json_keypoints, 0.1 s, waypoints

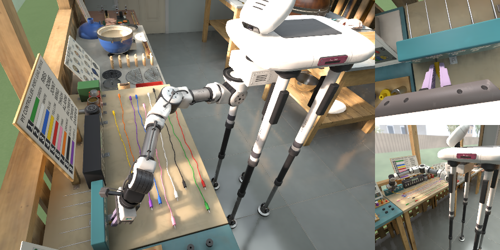R 856 408 58, 49 0 -87, 1 -100 0, 12. Base. Camera 766 849 882, -25 -70 -67, -96 29 5
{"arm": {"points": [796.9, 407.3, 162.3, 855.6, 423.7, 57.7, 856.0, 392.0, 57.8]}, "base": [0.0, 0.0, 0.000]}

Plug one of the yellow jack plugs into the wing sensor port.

{"arm": {"points": [815.4, 405.5, 162.3, 874.6, 416.7, 58.1, 875.1, 396.7, 58.1]}, "base": [0.0, 0.1, 0.000]}
